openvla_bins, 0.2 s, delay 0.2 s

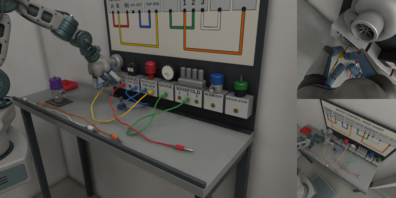R -165 -72 1142, 37 61 70, 73 28 -62, 27, tips 0 -26 162, 1 0 151, 0 20 124, -21 0 124. Base. Camera 431, -5 -93 -36

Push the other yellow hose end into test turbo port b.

128 128 128 128 128 128 20 128 128 128 128 128 128 128 128 128 128 128 128 128 128 128
